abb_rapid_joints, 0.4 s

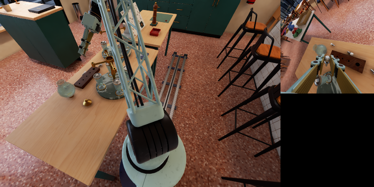R joints 47 45 84 38 81 -75, 697 -419 256, 19 69 -70, 27 -72 -64, 22. Torso joints 54. Base. Camera 9 140 727, 24 -58 -78, -93 -38 0
MoveAbsJ [47.2,45.4,83.9,37.8,81.1,-74.9], vmax, fine, tool0;
g_MoveTo 22.0;
Set_torso [54.1];
Set_base [0.0,0.0,0.0];

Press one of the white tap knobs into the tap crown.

MoveAbsJ [56.1,42.1,93.4,50.2,82.1,-105.4], vmax, fine, tool0;
g_MoveTo 9.6;
Set_base [0.0,-0.1,0.0];
